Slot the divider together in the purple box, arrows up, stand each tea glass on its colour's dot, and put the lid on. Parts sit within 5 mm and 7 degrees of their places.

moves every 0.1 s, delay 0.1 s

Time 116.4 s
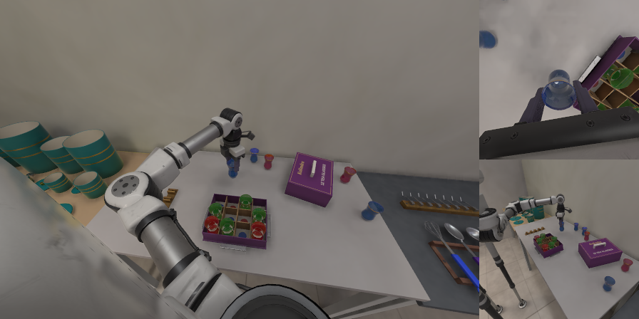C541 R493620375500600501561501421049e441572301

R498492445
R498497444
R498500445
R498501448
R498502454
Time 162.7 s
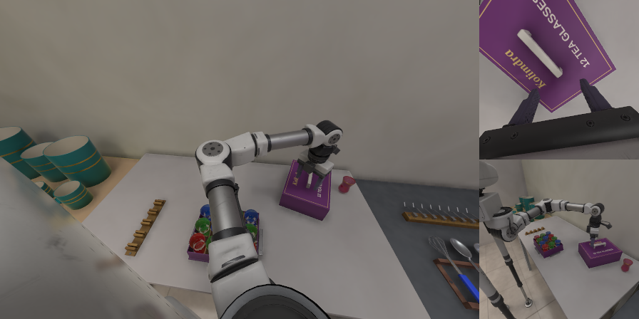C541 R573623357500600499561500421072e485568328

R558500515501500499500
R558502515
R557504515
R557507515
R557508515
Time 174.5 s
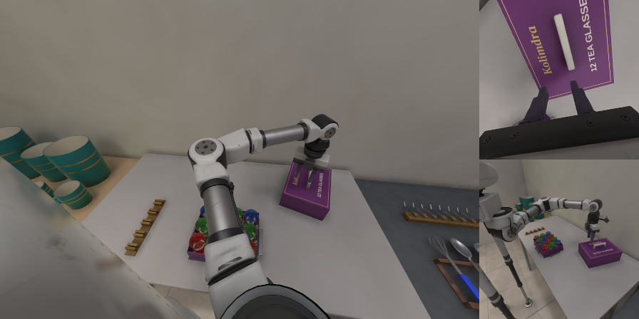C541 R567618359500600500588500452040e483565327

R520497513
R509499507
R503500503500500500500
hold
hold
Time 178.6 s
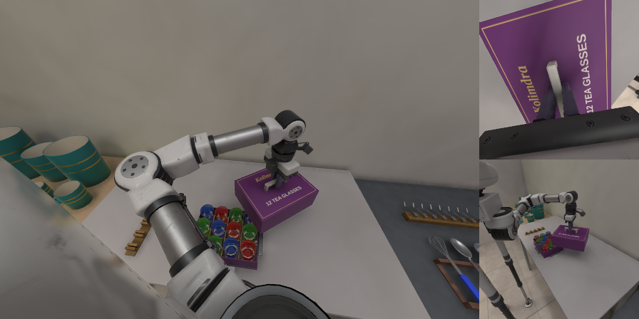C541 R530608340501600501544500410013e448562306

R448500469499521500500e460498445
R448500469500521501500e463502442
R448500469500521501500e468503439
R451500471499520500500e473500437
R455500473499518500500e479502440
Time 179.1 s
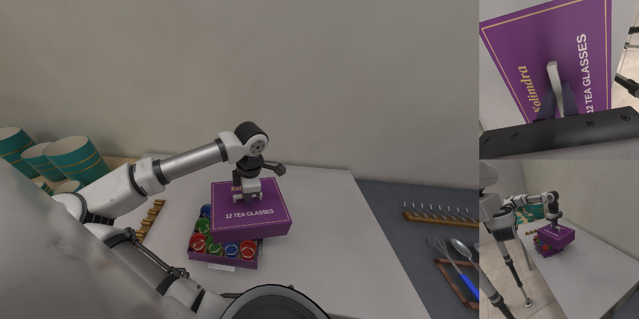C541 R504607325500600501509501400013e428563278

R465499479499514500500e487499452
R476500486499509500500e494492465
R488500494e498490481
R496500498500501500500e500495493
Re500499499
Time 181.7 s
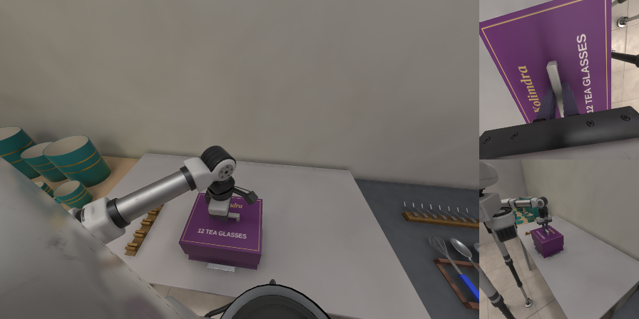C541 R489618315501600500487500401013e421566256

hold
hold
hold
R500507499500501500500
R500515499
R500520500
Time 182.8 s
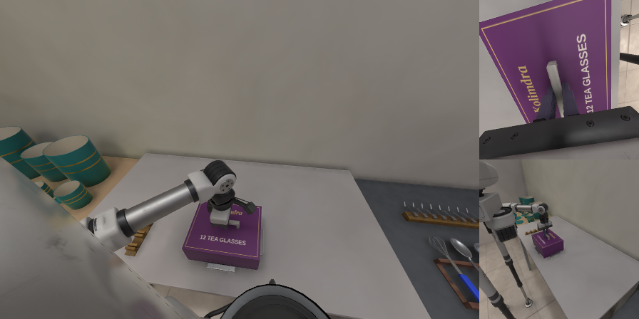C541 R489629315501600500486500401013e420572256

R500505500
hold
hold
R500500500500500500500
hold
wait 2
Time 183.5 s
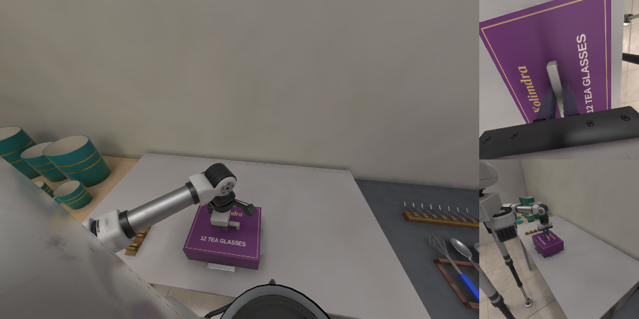C541 R489631315500600500486500401013e420572256

hold
hold
hold
hold
R500500500500500500518
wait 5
R500498500500500500540
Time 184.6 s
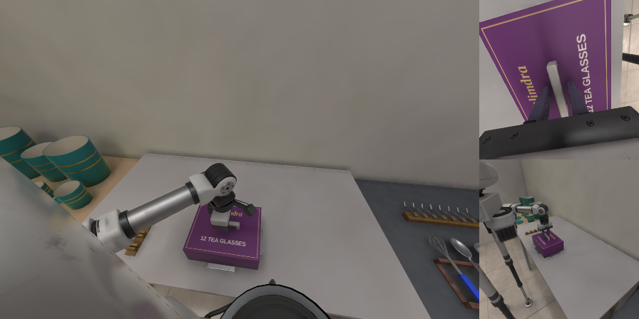C541 R489631315500600500486500401031e420572256

R500493500500500500540
R500484500500500500540
R500472500500500500540
R500463500500500500539
R500459500
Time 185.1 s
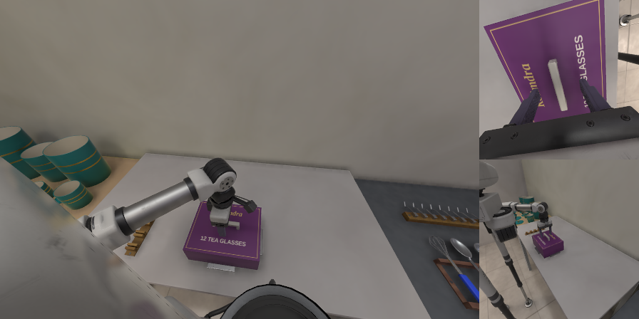C541 R489624315501600500486500401071e420569256

R500461500
R500470500
R500480500
R500490500
hold
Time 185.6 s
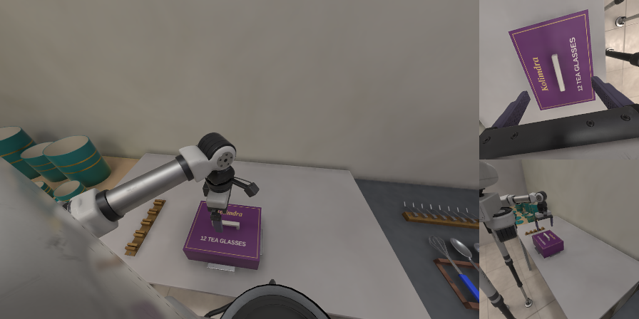C541 R489607315501600500486501401110e422561255

hold
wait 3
R500501501
hold
hold
hold
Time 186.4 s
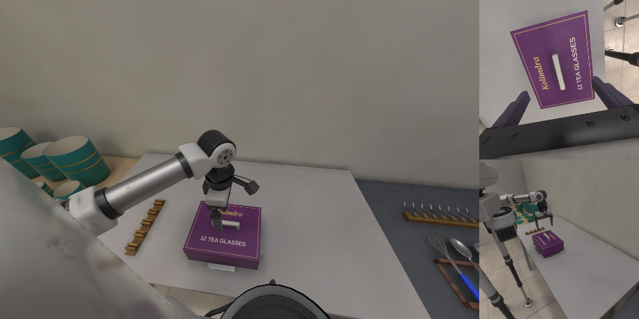C541 R489607315501600500486500401110e422561256

hold
hold
hold
hold
hold
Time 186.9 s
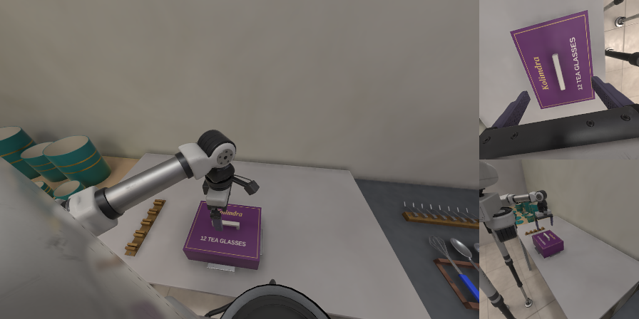C541 R489607315501600500486500401110e422561256

hold
hold
hold
hold
hold
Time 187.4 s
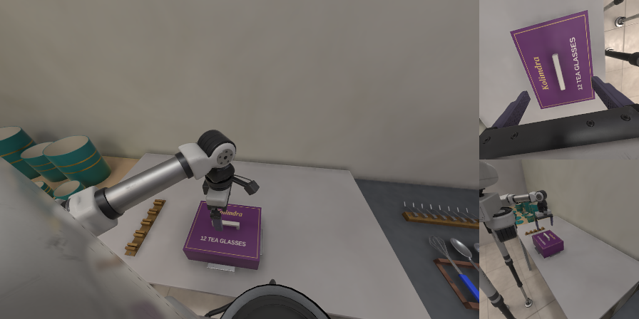C541 R489607315501600500486500401110e422561256

done
